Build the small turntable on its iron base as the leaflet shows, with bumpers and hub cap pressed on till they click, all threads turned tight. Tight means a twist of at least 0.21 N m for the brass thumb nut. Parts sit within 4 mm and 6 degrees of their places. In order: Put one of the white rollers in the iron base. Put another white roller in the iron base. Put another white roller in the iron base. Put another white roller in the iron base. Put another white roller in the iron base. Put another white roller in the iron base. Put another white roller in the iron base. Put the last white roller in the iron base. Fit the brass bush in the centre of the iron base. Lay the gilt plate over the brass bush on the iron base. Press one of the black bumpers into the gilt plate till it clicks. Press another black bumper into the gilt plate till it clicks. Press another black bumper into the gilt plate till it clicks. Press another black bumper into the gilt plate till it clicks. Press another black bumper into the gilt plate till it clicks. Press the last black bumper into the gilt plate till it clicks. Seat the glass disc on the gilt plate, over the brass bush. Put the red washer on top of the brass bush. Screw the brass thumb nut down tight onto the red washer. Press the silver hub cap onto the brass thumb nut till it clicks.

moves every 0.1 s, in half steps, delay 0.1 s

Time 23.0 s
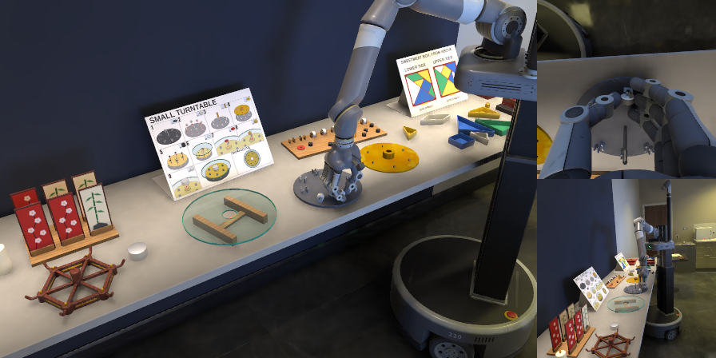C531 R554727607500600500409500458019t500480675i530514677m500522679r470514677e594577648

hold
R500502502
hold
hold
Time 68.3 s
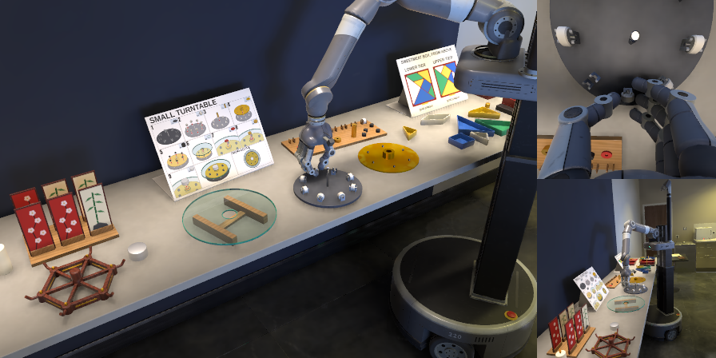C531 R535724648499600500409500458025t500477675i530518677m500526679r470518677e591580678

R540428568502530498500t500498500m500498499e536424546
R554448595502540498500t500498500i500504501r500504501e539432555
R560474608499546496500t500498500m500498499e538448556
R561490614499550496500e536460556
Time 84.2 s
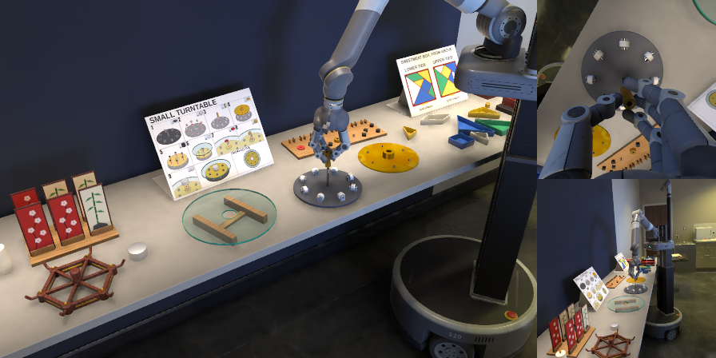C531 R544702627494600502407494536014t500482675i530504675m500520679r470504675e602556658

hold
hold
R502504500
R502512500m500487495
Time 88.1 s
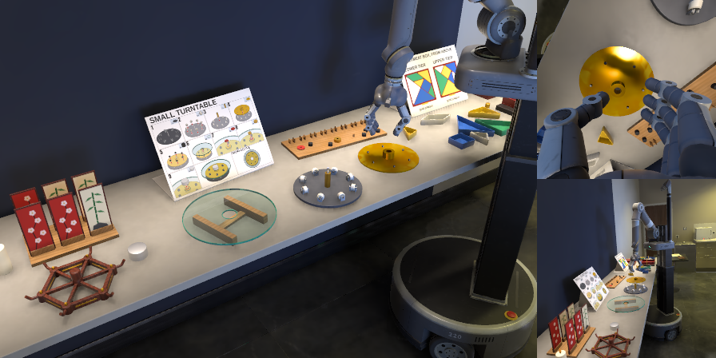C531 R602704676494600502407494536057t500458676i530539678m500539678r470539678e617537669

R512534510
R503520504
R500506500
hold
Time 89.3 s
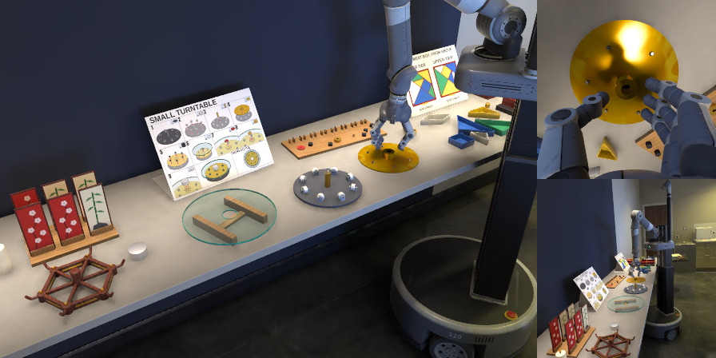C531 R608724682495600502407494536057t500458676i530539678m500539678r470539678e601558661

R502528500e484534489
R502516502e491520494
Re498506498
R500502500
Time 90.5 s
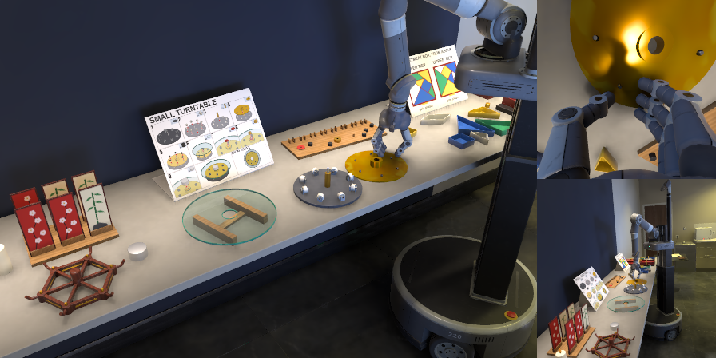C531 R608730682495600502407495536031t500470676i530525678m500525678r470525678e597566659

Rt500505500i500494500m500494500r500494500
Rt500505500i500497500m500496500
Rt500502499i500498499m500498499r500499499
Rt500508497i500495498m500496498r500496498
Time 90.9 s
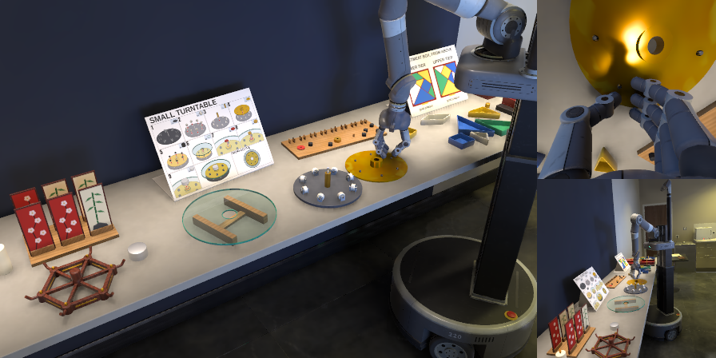C531 R608730682495600502407494536013t500479676i530516678m500516679r470516678e597566659

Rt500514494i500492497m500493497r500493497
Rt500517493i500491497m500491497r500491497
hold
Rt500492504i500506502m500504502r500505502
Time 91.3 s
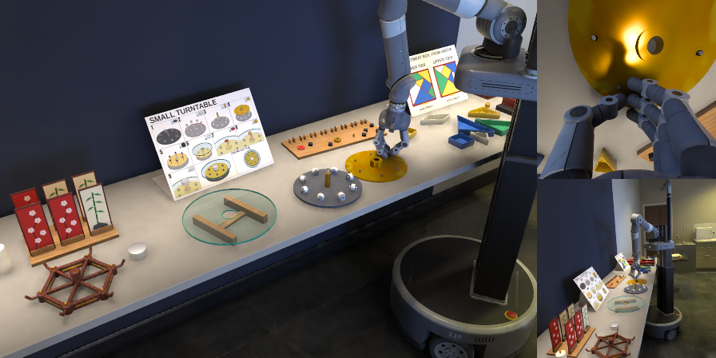C531 R608730682495600503407494536000t500491671i530508676m500511676r470510676e596566658

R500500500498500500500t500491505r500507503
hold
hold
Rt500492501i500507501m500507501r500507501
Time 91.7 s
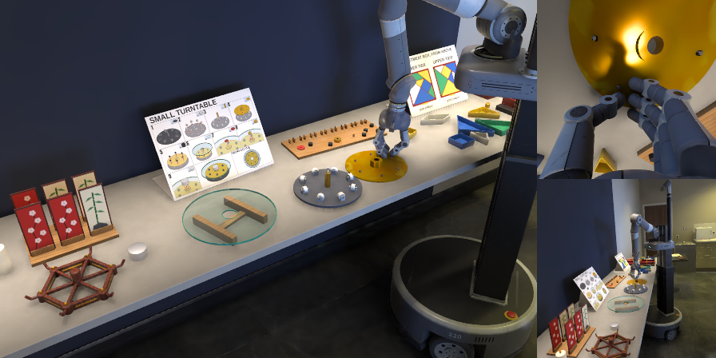C531 R608730682495600502407494536005t500485675i530513677m500514678r470514677e596566659

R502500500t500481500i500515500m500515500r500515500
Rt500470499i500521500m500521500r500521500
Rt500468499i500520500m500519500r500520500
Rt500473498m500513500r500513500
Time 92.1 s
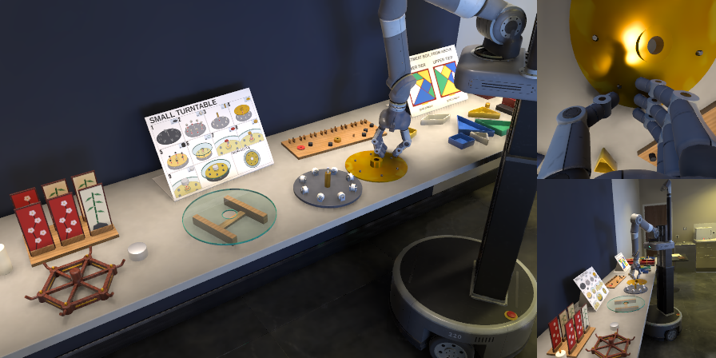C531 R608730682495600502407494536032t500471675i530526678m500527678r470527678e596566659

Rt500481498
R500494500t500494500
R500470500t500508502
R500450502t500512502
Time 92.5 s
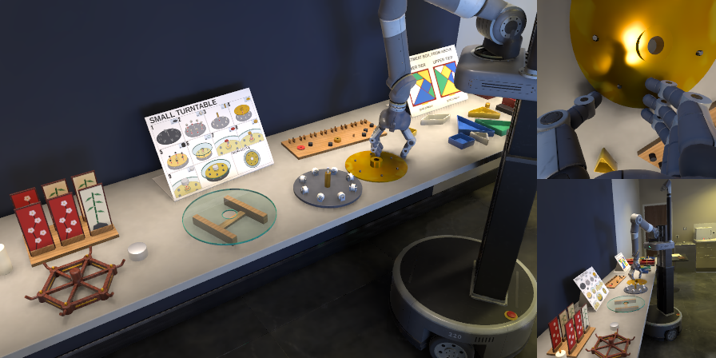C531 R608730682495600502407494536071t500445674i530539678m500539678r470539678e597565660

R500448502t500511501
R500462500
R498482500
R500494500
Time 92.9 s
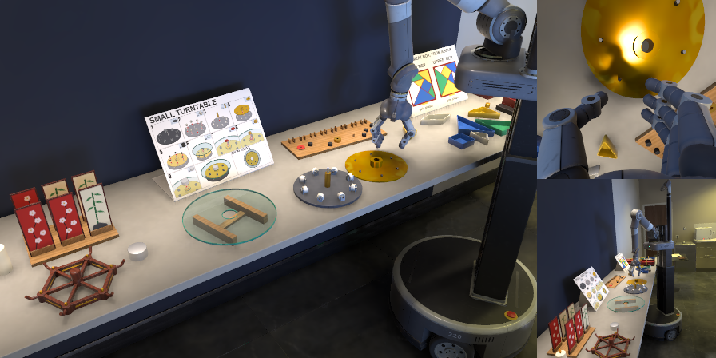C531 R608720682494600502407494536059t500457676i530539678m500540678r470540678e603554663

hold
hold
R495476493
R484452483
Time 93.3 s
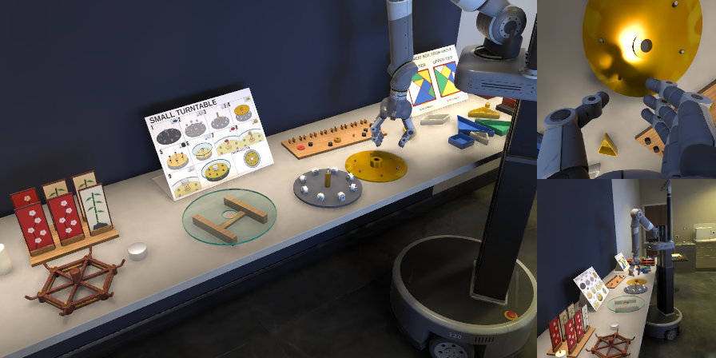C531 R608719682494600502407494536058t500458676i530539678m500540678r470540678e604553663

R461454459
R442476434
R440508434
R455534450
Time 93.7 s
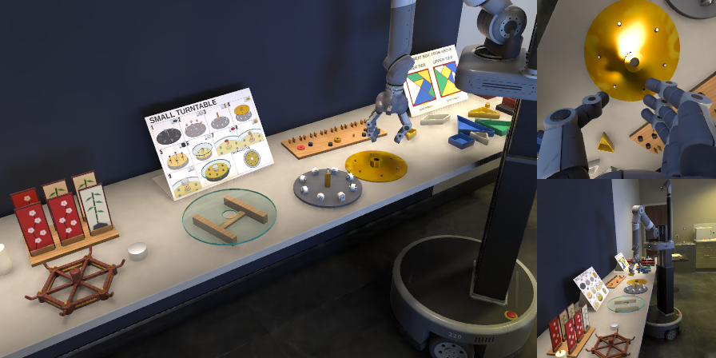C531 R600711673494600502407494536058t500458676i530539678m500540678r470540678e611543664

R477542474500500500500
R492536491
R500522498
hold
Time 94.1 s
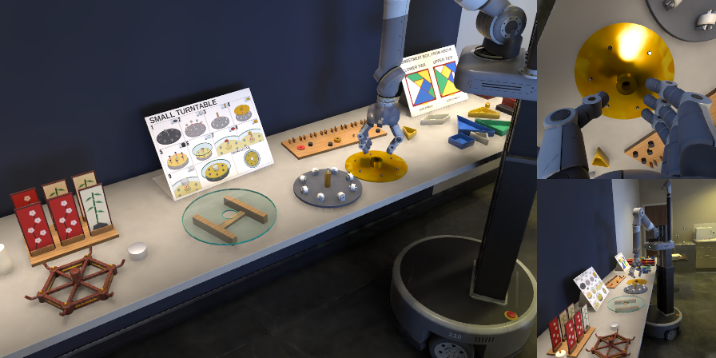C531 R594718666495600502407494536058t500458676i530539678m500540678r470540678e606551658

hold
hold
R498518502
R498538502e478538472
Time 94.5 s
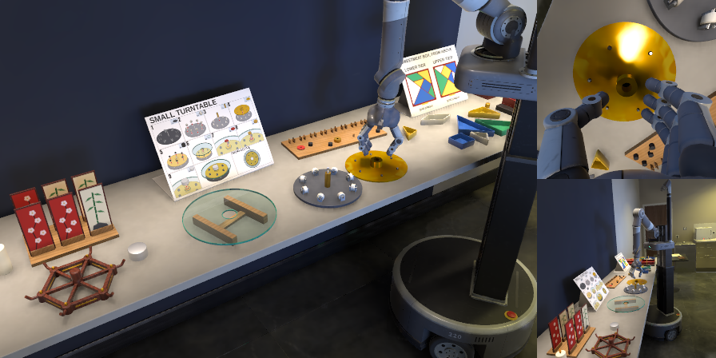C531 R594719666495600502407494536058t500458676i530539678m500540678r470540678e605552657

R500544500e477546468
R500538498e481540477
R500528500e487530484
R500516502e492518489
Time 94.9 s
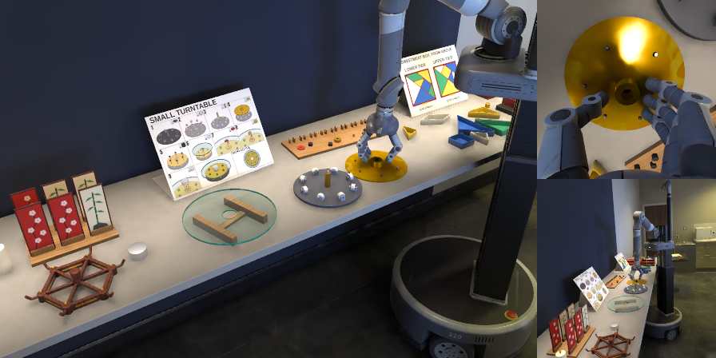C531 R594728666495600502407494536058t500458676i530539678m500540678r470540678e600561653

R500508502e495508497
R500502500e499502496
Re501502494
hold
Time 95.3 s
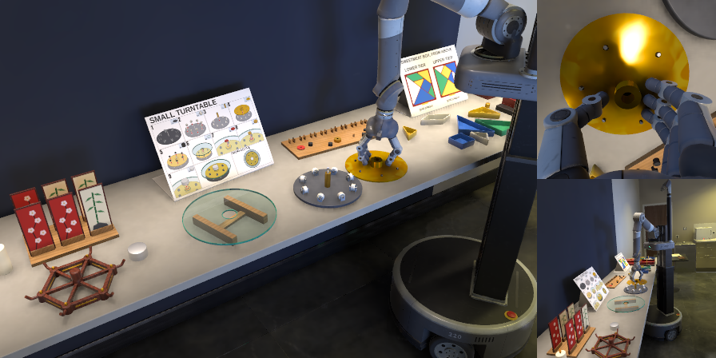C531 R594730667495600502407494536058t500458675i530539678m500540678r470540678e599563652

Rt500500501
Rt500504501i500496500m500496500r500496500
Rt500511500i500488500m500488500r500488500
Rt500512500i500488500m500488500r500488500
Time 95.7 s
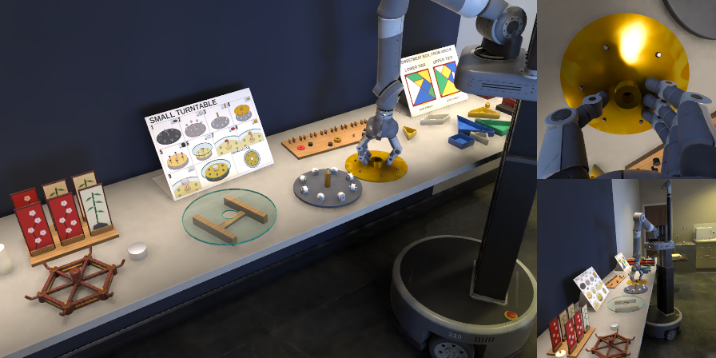C531 R594730666495600502407495536055t500459676i530537678m500538678r470538678e599563652

Rt500512500i500488500m500488500r500488500
Rt500512500i500488500m500500499r500488500
Rt500512500i500488500m500501499r500488500
Rt500505498i500499499m500494498r500499499
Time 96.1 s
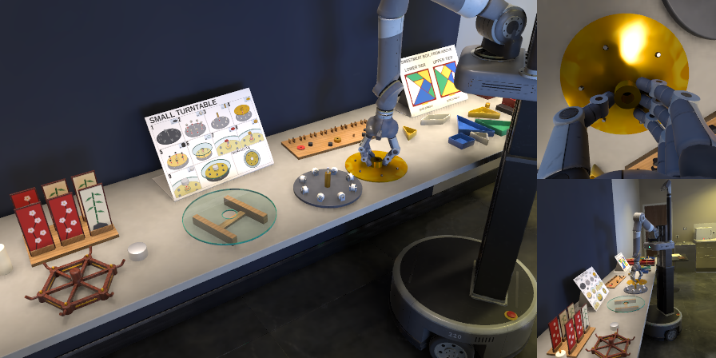C531 R594730666495600502407495536037t500470676i530523678m500531679r470522678e599563652

Rt500515494i500494497m500485497r500497498
Rt500526488i500488494m500479494r500492495
Rt500529486i500486494m500479494r500489495
Rt500530487i500485495m500477494r500490497
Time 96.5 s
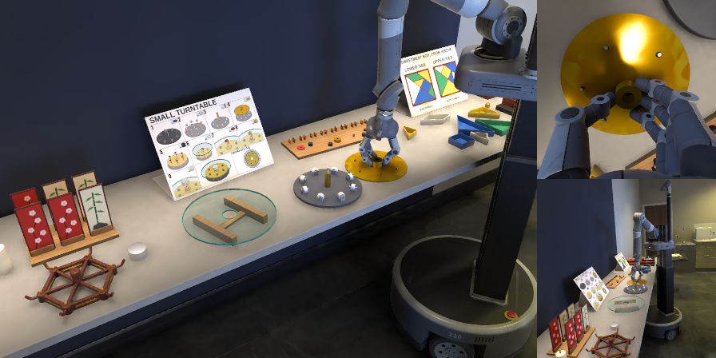C531 R594730666495600502407494536034t500473675i530522677m500530678r470515675e599563652

Rt500529488r500495499
Rt500528488i500485495r500498500
Rm500476493
hold
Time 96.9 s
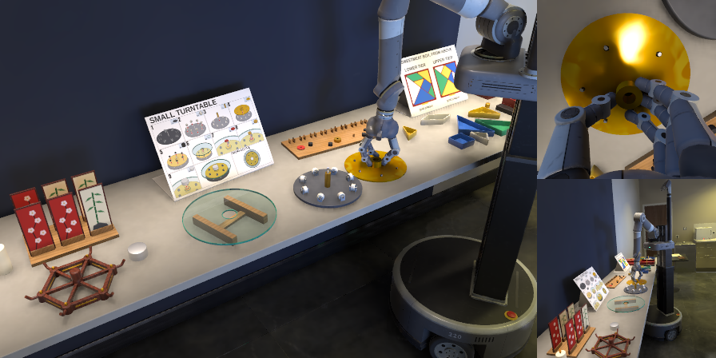C531 R594730667494600502407494536034t500474675i530522678m500531678r470508673e599563651

R500496500
R500472500
R500442498
R493408493
R483382485500502500500
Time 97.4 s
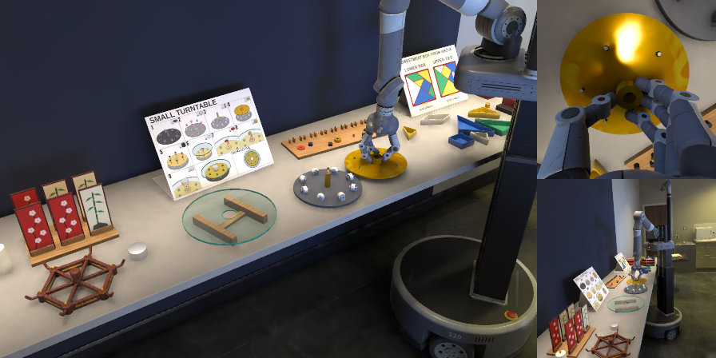C531 R593724666494600502407494536034t500474675i530523678m500531679r470508673e602557653

R461382469500504500500
R442400452500506500500
R418428437500508500500
R406454425498510500500
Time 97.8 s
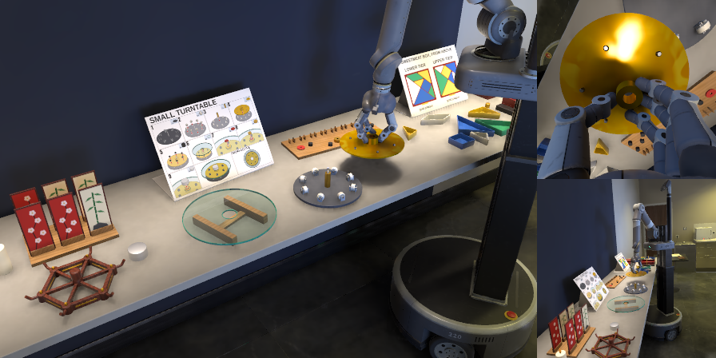C531 R586701660494600503408493538034t500474675i530523678m500532679r470508673e617537666

R400478418498510498500
R400492418500510500500
R403502419498510502500
R408510424498510502500
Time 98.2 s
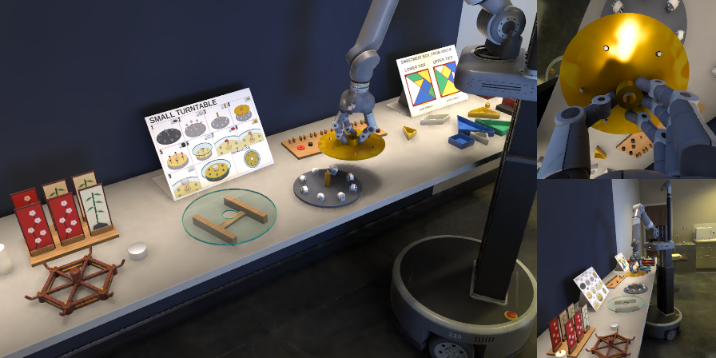C531 R564695643495600504411494545034t500474675i530523678m500532679r470508673e613542664

R425520439498508502500
R442528454498506502500
R469532476
R488530492
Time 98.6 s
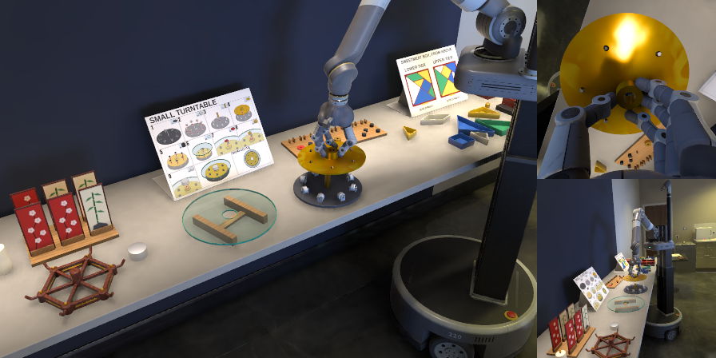C531 R547700629496600504414495551034t500474675i530523678m500532679r470508673e604554657

R500516500
R500502500
Rt500526489i500483494m500474492
hold
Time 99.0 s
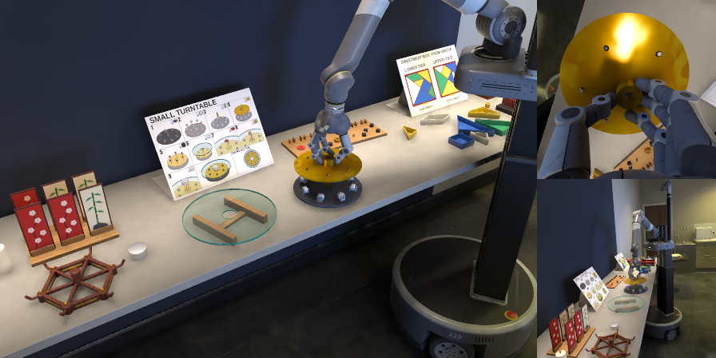C531 R545705628495600503414494551034t500475675i530523678m500532679r470508673e602558655

hold
R503502504500504500500
R503510504500506500500
R503520504500504502500
R500524502500502502500
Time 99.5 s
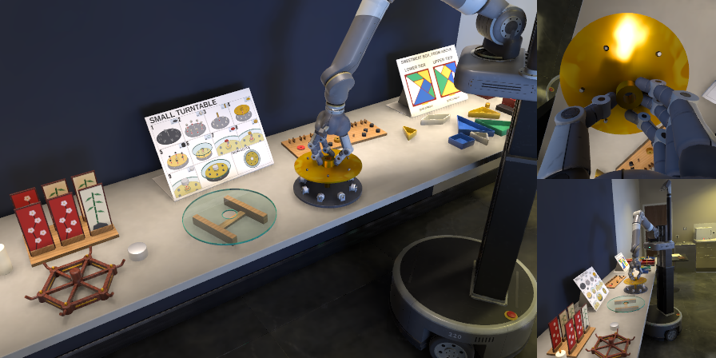C531 R546707628495600503416494553034t500474675i530523678m500532679r470508673e601559655

R500524500
R500520500
R500520500
R500518500
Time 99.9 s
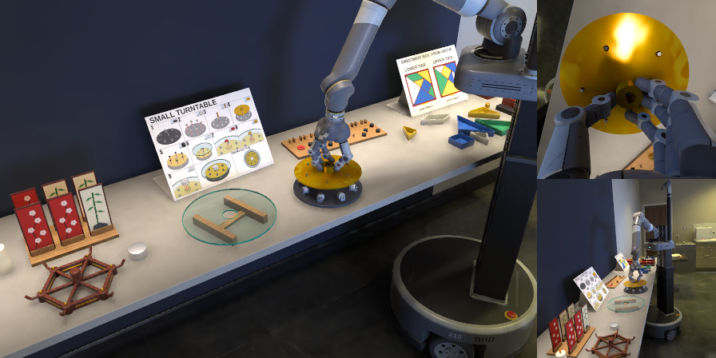C531 R546713629495600504416494554034t500474675i530523678m500532679r470508673e599563653

R500520502
R501526504
R501532504t500528488i500485495m500477494
R500538502
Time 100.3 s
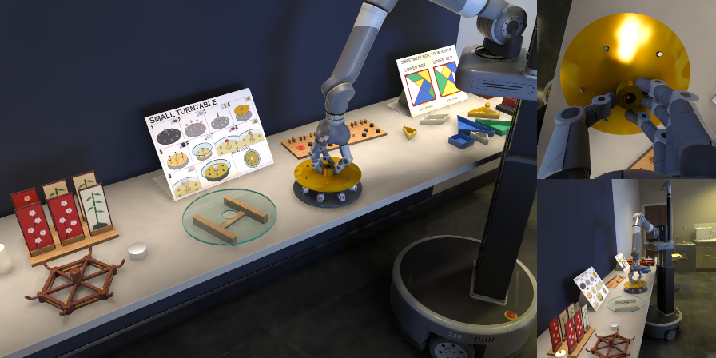C531 R546715628494600503416493554033t500475674i530523678m500532679r470508673e598564653

R500540502
R499542504
hold
hold
